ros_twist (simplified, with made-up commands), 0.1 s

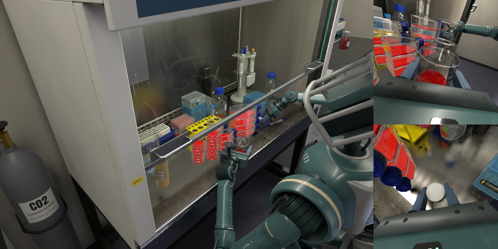R 542 -346 817, 53 54 -65, 72 -70 0, 40. L 435 -42 854, 34 -94 -6, -94 -34 -1, 71. Camera -94 741 1535, 64 -57 -51, -68 -73 -5

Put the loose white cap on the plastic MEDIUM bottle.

right_twist: {linear: {x: -0.024, y: 0.015, z: 0.060}, angular: {x: 0.00, y: 0.00, z: 0.07}}
right_gripper: {position: 0.001}
left_twist: {linear: {x: 0.000, y: 0.000, z: 0.000}, angular: {x: 0.00, y: 0.00, z: 0.00}}
left_gripper: {position: 0.062}
